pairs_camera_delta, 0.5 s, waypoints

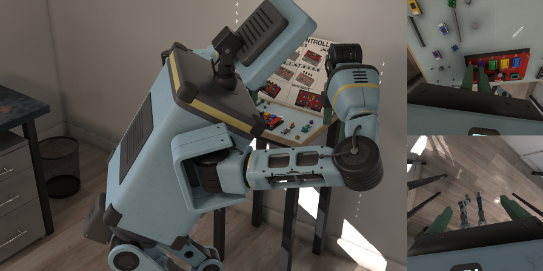R 352 -13 1381, 0 88 48, 12 48 -87, 110. L 197 -130 2074, 1 87 48, 53 41 -74, 11. Base. Camera 1757, 0 -88 -48

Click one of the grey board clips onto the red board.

R: position x=+0 y=+0 z=+0 | L: position x=-41 y=+21 z=-27 rotation rx=-0.3 ry=+18.8 rz=+10.9 grip=-4 | base forward=+0 left=+0 turn_left=+0.0
